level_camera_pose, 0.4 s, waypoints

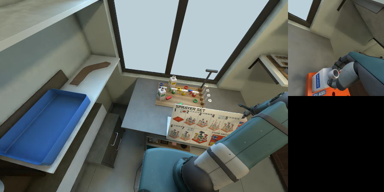R 735 708 367, 2 100 1, 85 -2 53, 31, tips 15 24 124, 24 70 125, 7 69 125. Base. Camera 855, 0 79 61, 100 0 0
R684677342502600501585498553031t500500500i500500500m500500500 B500500500

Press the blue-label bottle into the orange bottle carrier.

R684681342502600501585498553030i500501500
